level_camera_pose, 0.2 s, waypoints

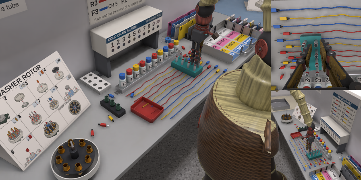R 321 759 1135, 1 100 1, -68 1 -74, 23. Base. Camera 871, 0 65 76, 100 0 0
R580690534501600501432501426023 B500500500

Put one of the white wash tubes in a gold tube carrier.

R580693534
